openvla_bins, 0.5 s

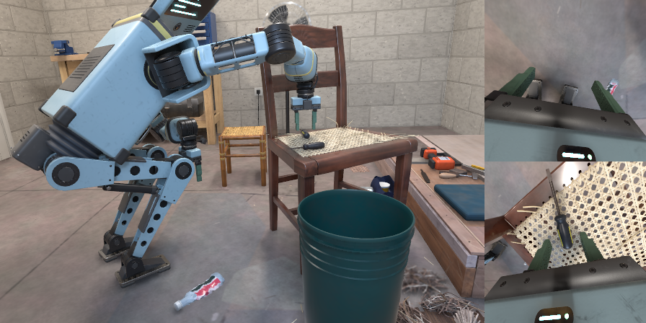R 258 -141 1351, 6 95 31, 100 -7 2, 55. L -216 58 1427, 5 95 30, 61 21 -76, 110. Camera 782, -5 -95 -30

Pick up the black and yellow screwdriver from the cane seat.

129 151 136 128 129 128 35 128 128 128 128 128 128 255
